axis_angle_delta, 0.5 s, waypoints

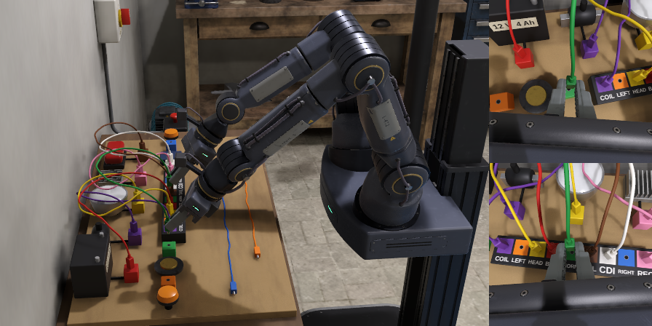R 576 51 111, 63 11 -76, 17 -99 0, 12. L 580 251 111, 62 -17 -76, -26 -96 0, 12. Camera 539 1444 913, -9 -87 -48, -100 10 0

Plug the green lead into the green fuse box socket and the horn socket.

right position: 0.0 0.0 -1.9; rotation: -0.45 0.58 -0.68 0.1; gripper: 0.0
left position: 0.0 0.0 -1.9; rotation: 0.43 0.03 -0.90 0.2; gripper: 0.0
